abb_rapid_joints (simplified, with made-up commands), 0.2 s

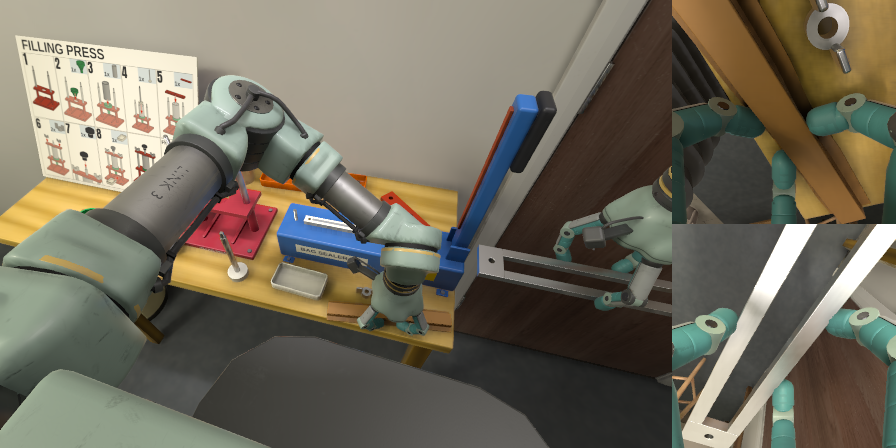R joints 101 53 -97 116 -118 108 -155, 442 -259 1070, 0 0 -100, 100 5 0, 68, tips 0 -44 147, 36 20 146, -36 20 146. L joints 87 9 -120 107 -123 73 93, 386 1 861, 0 0 -100, 98 19 0, 31, tips 0 25 132, 19 -11 132, -20 -11 132. Torso joints 444. Base. Head 17 50. Camera 100 21 1475, 61 19 -77, 29 -96 0
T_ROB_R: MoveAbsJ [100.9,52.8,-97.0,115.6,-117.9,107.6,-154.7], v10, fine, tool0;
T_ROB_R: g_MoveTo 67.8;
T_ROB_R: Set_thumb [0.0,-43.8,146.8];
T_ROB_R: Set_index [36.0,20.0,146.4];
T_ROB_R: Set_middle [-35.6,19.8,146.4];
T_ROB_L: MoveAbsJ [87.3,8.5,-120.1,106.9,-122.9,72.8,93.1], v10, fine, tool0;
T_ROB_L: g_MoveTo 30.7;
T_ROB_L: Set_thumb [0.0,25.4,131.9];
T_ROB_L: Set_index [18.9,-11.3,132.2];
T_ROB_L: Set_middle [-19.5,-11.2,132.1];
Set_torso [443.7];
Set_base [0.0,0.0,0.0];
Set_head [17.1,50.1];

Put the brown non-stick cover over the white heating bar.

T_ROB_R: MoveAbsJ [101.0,52.8,-97.0,115.6,-117.8,107.7,-154.8], v10, fine, tool0;
T_ROB_R: g_MoveTo 52.4;
T_ROB_R: Set_thumb [0.0,-34.5,144.3];
T_ROB_R: Set_index [29.9,13.0,145.1];
T_ROB_R: Set_middle [-30.0,12.8,145.1];
T_ROB_L: g_MoveTo 27.4;
T_ROB_L: Set_thumb [0.0,24.1,131.6];
T_ROB_L: Set_index [18.0,-10.6,131.8];
T_ROB_L: Set_middle [-18.4,-10.4,131.6];
Set_head [17.0,50.0];
